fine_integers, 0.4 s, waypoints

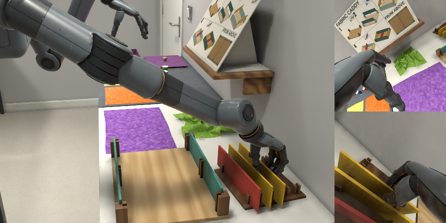R 734 -338 887, 4 -1 -100, 100 5 4, 17, tips 17 30 124, 25 63 125, 6 63 125, -14 64 121. L 447 176 1183, 0 0 -100, -100 0 0, 96, tips 17 13 122, 29 -106 123, 6 -107 125, -18 -107 121. Base. Camera 231 -1085 1416, 25 89 -38, 96 -27 0
73366,-33794,88728,21359,22513,318,1680,1651,2994,12387,2496,6317,12525,560,6330,12475,-1406,6351,12082,44741,17615,118270,-22210,22211,1,9600,1686,1266,12195,2906,-10601,12348,560,-10693,12458,-1799,-10701,12100,0,0,0

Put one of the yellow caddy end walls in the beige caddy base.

73427,-33856,88700,21354,22482,321,601,1651,3594,12387,2396,5617,12525,560,5830,12475,-1406,5851,12082,44745,17617,118263,-22213,22214,-2,9600,1686,1266,12195,2906,-10601,12348,560,-10693,12458,-1799,-10701,12100,10,-2,2
